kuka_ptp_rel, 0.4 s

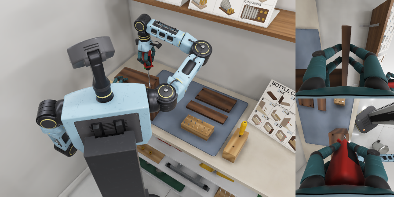R joints 105 50 -82 105 105 -107 -87, 440 -201 476, -1 -2 -100, -82 57 0, 16, tips 19 -16 129, 19 16 130, -19 18 130, -19 -19 130. L joints 4 7 -35 95 -131 2 -39, 541 -55 281, 80 -60 4, -2 4 100, 8, tips 18 13 130, 19 -12 130, -19 -12 130, -19 13 130. Torso joints 924. Base. Camera -658 -131 1291, 71 -3 -71, -12 -99 -8

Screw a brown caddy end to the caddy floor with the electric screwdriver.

R: PTP_REL {A1 -0.01, A2 -0.02, A3 -0.01, A4 -0.05, A5 -0.01, A6 0.00, A7 -0.03}
R: GRIP(1.1)
L: PTP_REL {A1 -0.34, A2 -0.43, A3 0.32, A4 -0.16, A5 -1.36, A6 0.18, A7 -1.53}
L: GRIP(0.0)
